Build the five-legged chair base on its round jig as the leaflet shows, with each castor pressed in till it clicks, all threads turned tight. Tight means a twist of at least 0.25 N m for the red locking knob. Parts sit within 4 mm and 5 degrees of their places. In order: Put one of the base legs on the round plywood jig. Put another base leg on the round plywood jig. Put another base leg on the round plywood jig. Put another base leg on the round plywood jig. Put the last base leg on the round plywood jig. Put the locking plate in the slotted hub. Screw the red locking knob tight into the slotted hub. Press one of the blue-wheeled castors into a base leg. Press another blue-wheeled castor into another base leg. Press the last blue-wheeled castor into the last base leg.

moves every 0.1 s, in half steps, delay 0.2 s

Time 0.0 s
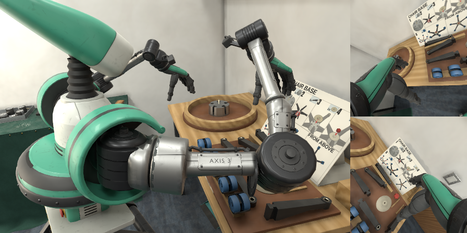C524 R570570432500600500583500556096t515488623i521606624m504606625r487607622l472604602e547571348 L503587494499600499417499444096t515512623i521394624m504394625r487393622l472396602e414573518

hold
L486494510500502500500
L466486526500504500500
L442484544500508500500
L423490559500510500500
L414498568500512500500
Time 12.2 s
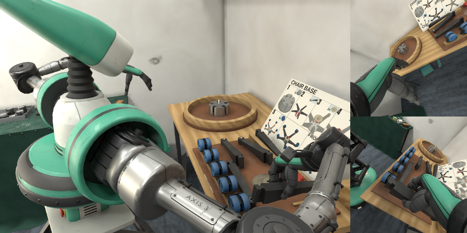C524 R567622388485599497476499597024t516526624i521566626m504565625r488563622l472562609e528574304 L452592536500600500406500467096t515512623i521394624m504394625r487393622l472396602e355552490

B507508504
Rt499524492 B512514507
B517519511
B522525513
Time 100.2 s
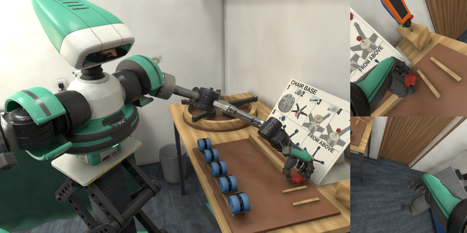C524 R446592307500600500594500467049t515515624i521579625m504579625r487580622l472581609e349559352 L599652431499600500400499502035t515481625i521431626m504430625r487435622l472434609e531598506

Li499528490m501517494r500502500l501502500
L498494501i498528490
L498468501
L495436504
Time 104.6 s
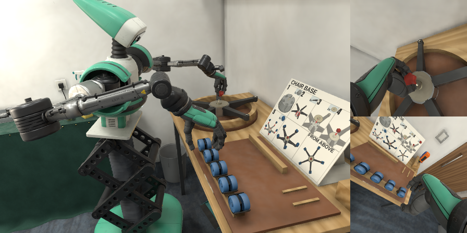C524 R518592406500600500598500518049t515515624i521579625m504579625r487580622l472581609e411559396 L559624594500600500423500436033t516478624i520431626m504430625r487438622l473436609e479585638

L490516503
L492516502
L498508501
hold
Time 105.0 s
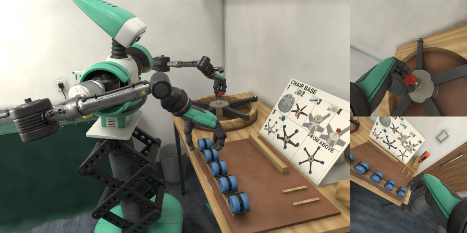C524 R518592405500600500598500518049t515515624i521579625m504579625r487580622l472581609e411559396 L558626594500600500424500436033t514478624i520431626m504429625r487438622l473436609e478585638

hold
hold
L498500501
L498502501
L498508499
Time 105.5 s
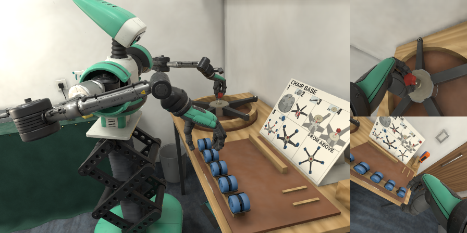C524 R518592405500600500598500518049t515515624i521579625m504579625r487580622l472581609e411559396 L558627594500600500423500436033t514478624i520431626m504429625r487438622l473436609e477585638

L497514497501500502500
L498516499
L498514501
L500510500
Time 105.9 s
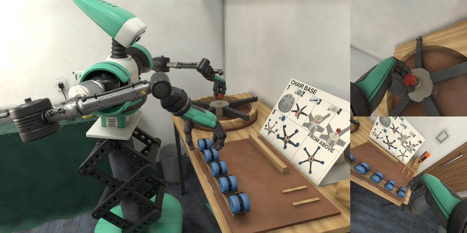C524 R517592405500600500598500518049t515515624i521579625m504579625r487580622l472581609e411559396 L557629594499600500423500436033t514478624i520431626m504429625r487438622l473436609e477585638

L500504500
Lt505458483m501517494
hold
hold
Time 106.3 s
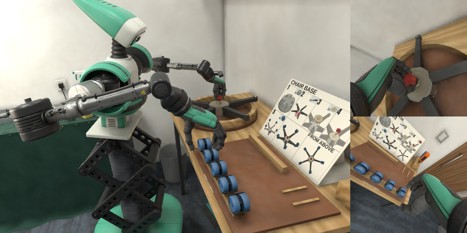C524 R517592405500600500598500518049t515515624i521579625m504579625r487580622l472581609e411559396 L557631594499600500423500436033t514478624i520431626m504429625r487438622l473436609e477586638

hold
hold
L499498502
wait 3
L500506500
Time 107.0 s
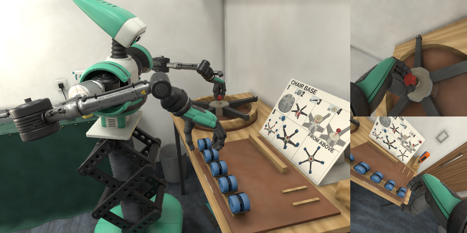C524 R518592405500600500598500518049t515515624i521579625m504579625r487580622l472581609e411559396 L557631594499600500423500436033t514478624i520431626m504429626r487438622l473436609e477586638

L500512500
L500512500
L501508502500504500500
L498504501502522499500
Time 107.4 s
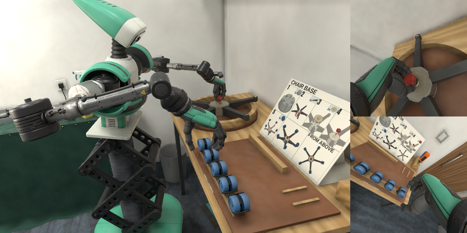C524 R517592405500600500598500518049t515515624i521579625m504579625r487580622l472581609e411559396 L557633594500600500423500436033t515478624i520431626m504429626r487438622l473436609e477586638

L496504501500544500500
L496504501500556500500
L496504501500558500500
L496504501500558500500
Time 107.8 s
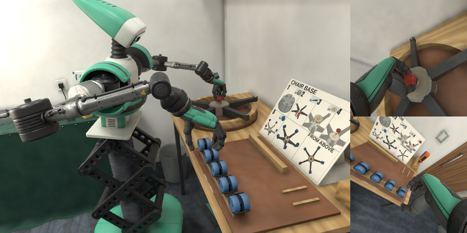C524 R517592405500600500598500518049t515515624i521579625m504579625r487580622l472581609e411559396 L557633594500600500412500453033t515478624i520431626m504430625r487438622l473436609e473583641

L496504501501558502500
L496504501501558502500
L496504501500554500500
L496504501500536500500
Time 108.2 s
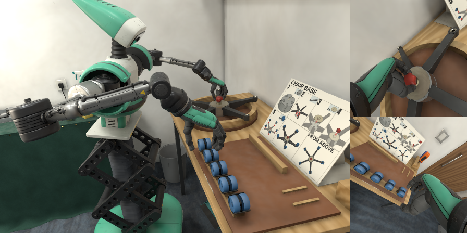C524 R517592405500600500598500518049t515515624i521579625m504579625r487580622l472581609e411559396 L556633594500600501400500493033t515478624i520431626m504430625r487438622l473436609e466575645

hold
hold
hold
L501504504t501478494i500515496m500509497
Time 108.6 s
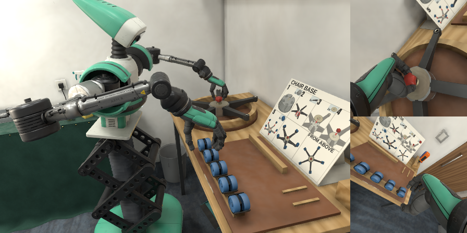C524 R517592405500600500598500518049t515515624i521579625m504579625r487580622l472581609e411559396 L556633593500600501401500513033t515478624i520431626m504430625r487438622l473436609e463571646

L503506503t500501500i500501500m500501500
L505506505i500499500m500499500r500499500l500499500
L508506506t500500499i499498500m500498500r500498500l500498500
L510506505t500500499i500497500m500497500r500497500l500497500
L513504509t499500500i500497500m500497500r500496500l500497500
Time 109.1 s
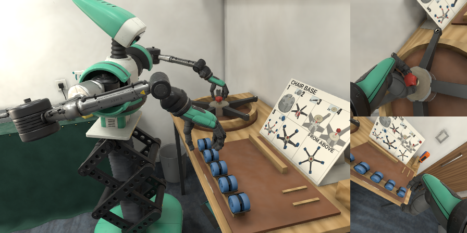C524 R517592405500600500598500518049t515515624i521579625m504579625r487580622l472581609e411559396 L557633594500600501401500513038t516482624i521430626m504429625r487438622l473436609e464572646

L522502525499494498500t498504500i500493500m500492500r500489500l500487500
L532500539499490498500t497504500i500491500m500490500r500488500l500484500
L546500530500488500500m500493500r500488500
L553500510500486500500t498496500m500499500r500492500
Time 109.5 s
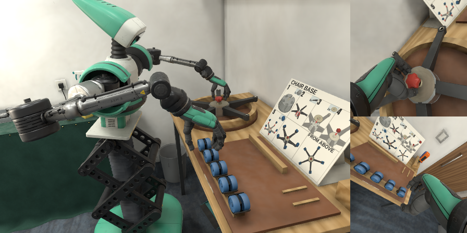C524 R517592405500600500598500518049t515515624i521579625m504579625r487580622l472581609e411559396 L560634597500600501401500511053t517491624i521424626m504422626r487429622l473426609e464573646

L544500481500486500500t500495501
L533498462499486498500t502492501l500499500
L508498450499486498500t506493501
L483500447500486500500t511496501e514510492
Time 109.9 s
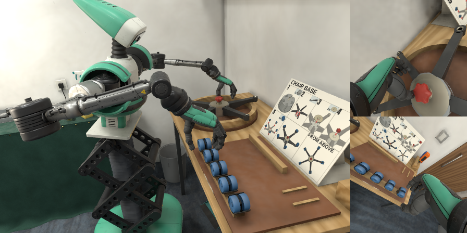C524 R518592406500600500598500518049t515515624i521579625m504579625r487580622l472581609e411559396 L569634599499600501400499501057t507491624i521419626m504419626r487419622l473417609e471580643

L457504460500486500500t512504501i500501500
L442506485500486500500t510513501
L443508518500486500500t504515501
L458502543500486500500t499513500
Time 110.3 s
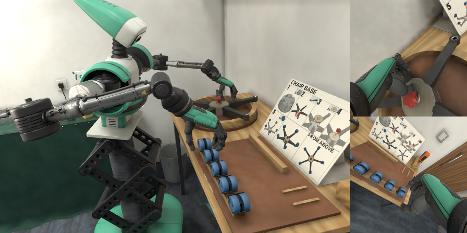C524 R518592405500600500598500517049t515515624i521579625m504579625r487580622l472581609e411559396 L566634590500600500400500492042t519476624i521419626m504419626r487419622l473416609e474583641

L484500554500486500500t496508500
L508502556500486500500t494505500
L531500541500488500500t493500500
L546500522501488502500t494495500
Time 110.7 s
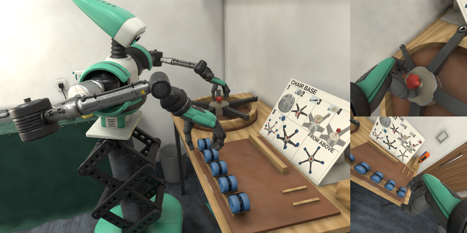C524 R517592405500600500598500518049t515515624i521579625m504579625r487580622l472581609e411559396 L559634598500600500402500482060t521494624i521420626m504419626r487419622l473416609e467576644

L549498496500488500500t496491500
L542498473500486500500t501489500
L522498454499486498500t506490500
L499500444499486498500t511494501
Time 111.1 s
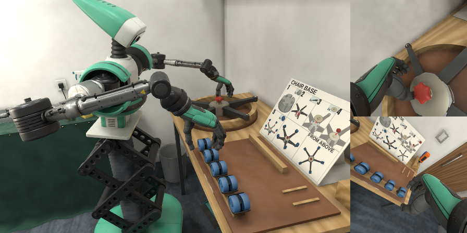C524 R517592406500600500598500518049t515515624i521579625m504579625r487580622l472581609e411559396 L567634602499600500404500473059t506493623i521420626m504419626r487419622l473416609e471580642

L469504449500486500500t513502502
L448506465501486502500t512511502
L439508497502486501500t506517502
L446504528502486499500t499516501
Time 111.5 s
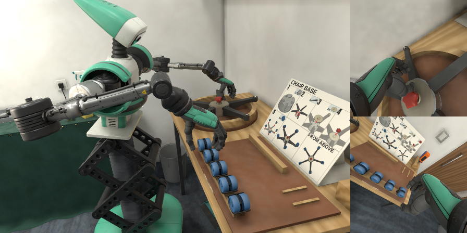C524 R518592405500600500598500517049t515515624i521579625m504579625r487580622l472581609e411559396 L567634593500600500407500464039t519473623i521420626m504419626r487419622l473416609e477586639

L468500549500486500500t496511500
L492500559500486500500t494507500
L519500551500488500500t493501500
L537500535500488500500t494496500
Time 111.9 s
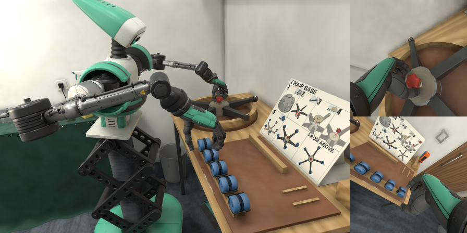C524 R517592405500600500598500518049t515515624i521579625m504579625r487580622l472581609e411559396 L558634599500600500411500455061t521495624i521420626m504419626r487419622l473416609e470581642

L548500509500486500500t496493500
L548500486500486500500t500490500
L533498462500486500500t505490501e548534470
L511500445500486500500t511494501
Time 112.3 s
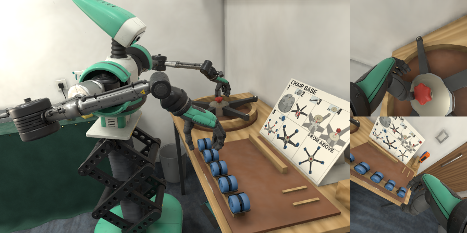C524 R517592406500600500598500518049t515515624i521579625m504579625r487580622l472581609e411559396 L565635605499600500415500447060t506494623i521420626m504419626r487419622l473416609e472583641

L483502442500486500500t513501502
L459506451500486500500t512511502
L442508479502486499500t506517502
L441504511502488499500t499515501
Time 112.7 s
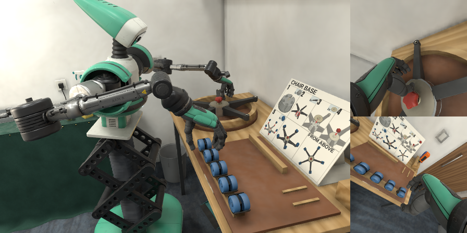C524 R518592405500600500598500518049t515515624i521579625m504579625r487580622l472581609e411559396 L567634597500600500421500439039t519473623i521420626m504419626r487419622l473416609e480588636

L455500538500488500500t496510500
L476502553501486502500t494506499
L503500553500486500500t493500499
L525500545500486500500t493494500
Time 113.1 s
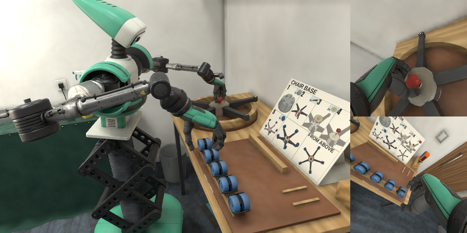C524 R517592405500600500598500518049t515515624i521579625m504579625r487580622l472581609e411559396 L557635600500600500427500432061t522495625i521420626m504419626r487419622l473416609e475586639

L543498527500486500500t495491500
L551500502500488500500t500489500
L542500473500488500500t505490500
L527500451500486500500t510494501
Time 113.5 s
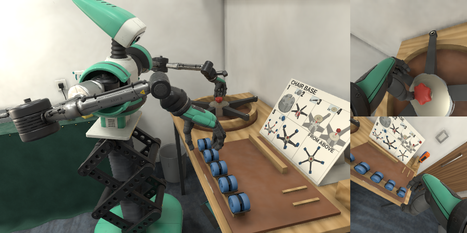C524 R517592406501600500598500518049t515515624i521579625m504579625r487580622l472581609e411559396 L562635608499600500434500425059t506493623i521420626m504419626r487419622l473416609e475586639

L500502442500486500500t512502502
L474504445500486500500t511511502
L448506465502486499500t505516502
L440504488502488499500t498516501e483494513
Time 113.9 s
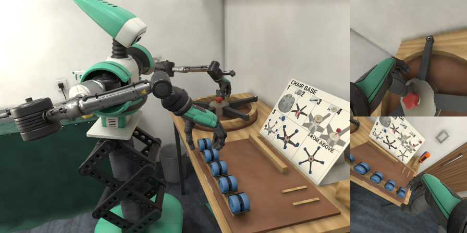C524 R518592406500600500598500518049t515515624i521579625m504579625r487580622l472581609e411559396 L566634600500600500441499419039t519473623i521420626m504419626r487419622l473416609e483592633

L457498494t495512500
L478494488t493506500
L492496486t495500500
Lt496496500
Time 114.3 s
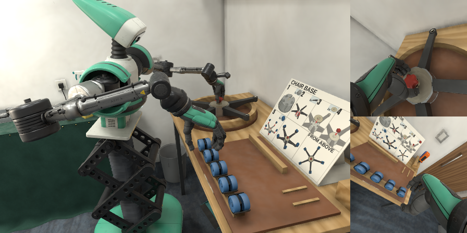C524 R517592405500600500598500518049t515515624i521579625m504579625r487580622l472581609e411559396 L557634596500600500447500415058t519492624i521420626m504419626r487419622l473416609e482592633

L499498498500498500500t498495500
hold
hold
L503502510
